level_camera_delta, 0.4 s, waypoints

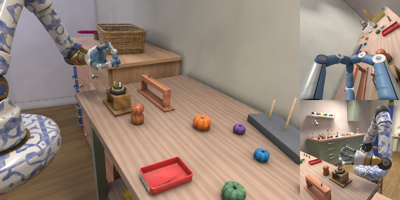R -111 207 759, 82 -12 -57, 1 98 -19, 1, tips 0 -7 132, 9 5 133, -8 4 133. Base. Camera 391, 1 43 90, 100 -3 0

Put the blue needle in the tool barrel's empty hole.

R499509501498493490499t500503498i495499497m504499498 B500500500
